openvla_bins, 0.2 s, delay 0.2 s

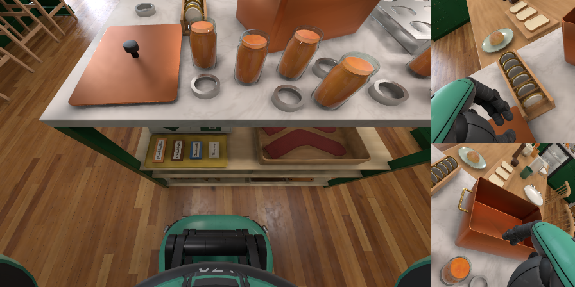R 208 -279 110, 0 45 89, 0 -89 45, 96, tips 15 -12 123, 23 106 124, 6 106 125, -10 40 66, -21 39 59. L -118 -367 304, 20 44 88, 4 89 -46, 11, tips 16 -34 123, 23 -59 124, 6 -61 124, -10 -40 65, -21 -39 58. Base. Head 0 43. Camera 254, 0 -45 -89

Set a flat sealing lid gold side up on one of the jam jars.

128 128 128 128 128 128 255 128 128 128 128 128 128 128 128 128 128 128 128 128 128 128 138 116 149 128 132 126 0 128 130 129 128 127 129 128 127 129 128 128 129 128 128 128 128 128 128 128 128
